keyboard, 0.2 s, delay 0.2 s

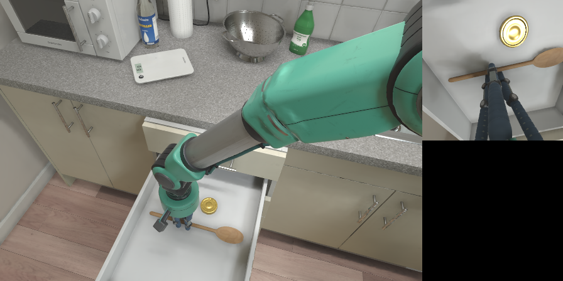R -76 823 360, 0 100 0, 97 0 25, 18. Camera 837, 1 77 64, 100 -1 0

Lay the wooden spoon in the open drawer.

> z24
